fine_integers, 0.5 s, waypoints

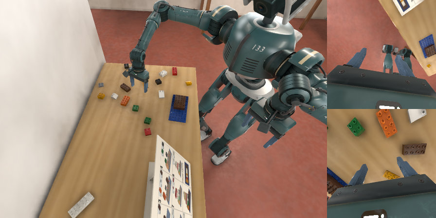R 490 -321 62, 10 5 -99, 42 -91 -1, 84. L 357 298 303, 1 -1 -100, -1 -100 1, 82. Base. Camera 782 373 815, -34 -51 -79, -84 54 2
49003,-32071,6167,-30333,-6723,-1683,8445,35674,29772,30346,31356,-126,83,8245,0,0,0

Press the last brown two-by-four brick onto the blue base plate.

54764,-40723,5245,-31100,-4396,-182,8445,35685,29771,30354,31356,-124,81,8245,10,-1,-1
